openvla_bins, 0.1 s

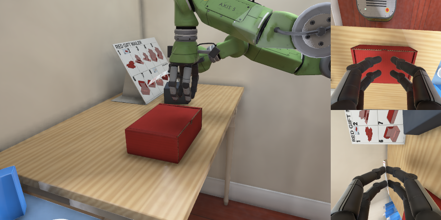R 28 -150 914, -86 29 41, 40 90 20, 0, tips 18 -6 146, 18 5 146, -18 8 147, -18 -3 144. L 53 -43 685, 0 93 36, -37 33 -87, 19, tips 18 18 146, 18 -17 146, -18 -18 146, -18 18 146. Base. Camera 357, -3 -94 -35

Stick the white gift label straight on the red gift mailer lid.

128 128 128 128 128 128 0 128 128 128 128 128 128 128 128 128 128 128 128 128 128 128 128 128 128 39 128 128 128 128 128 128 128 128 128 128 128 128 132 149 128
